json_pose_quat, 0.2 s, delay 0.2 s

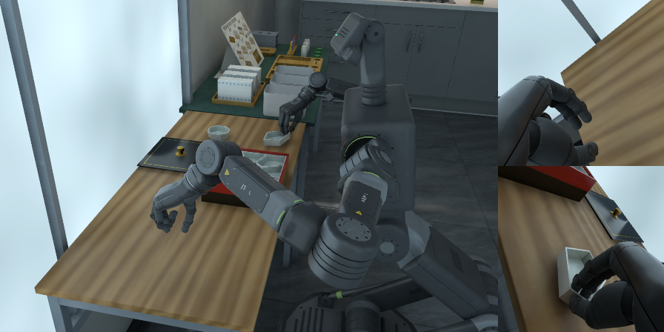R 321 -473 34, 15 15 -98, 69 69 21, 0, tips 15 42 124, 23 55 125, 6 54 125, -10 40 62, -21 39 56. L 465 372 167, 0 0 -100, -100 0 0, 23, tips 16 -28 125, 24 -66 125, 6 -66 125, -10 -41 66, -21 -39 59. Base. Camera 146 1173 797, 17 -86 -49, -98 -21 2
{"right": {"position": [0.321, -0.473, 0.034], "rotation": [0.039, 0.382, 0.918, 0.099], "gripper": 0.000, "thumb": [0.015, 0.042, 0.124], "index": [0.023, 0.055, 0.125], "middle": [0.006, 0.054, 0.125], "ring": [-0.010, 0.040, 0.062], "little": [-0.021, 0.039, 0.056]}, "left": {"position": [0.465, 0.372, 0.167], "rotation": [0.000, -0.706, 0.708, -0.002], "gripper": 0.023, "thumb": [0.016, -0.028, 0.125], "index": [0.024, -0.066, 0.125], "middle": [0.006, -0.066, 0.125], "ring": [-0.010, -0.041, 0.066], "little": [-0.021, -0.039, 0.059]}, "base": [0.000, 0.000, 0.000]}

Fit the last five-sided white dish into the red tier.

{"right": {"position": [0.341, -0.401, 0.084], "rotation": [0.044, 0.382, 0.916, 0.111], "thumb": [0.017, 0.058, 0.118], "index": [0.021, 0.045, 0.122], "middle": [0.005, 0.046, 0.121], "ring": [-0.010, 0.040, 0.058], "little": [-0.021, 0.040, 0.053]}, "left": {"rotation": [0.000, -0.706, 0.708, -0.001], "middle": [0.006, -0.065, 0.125]}}
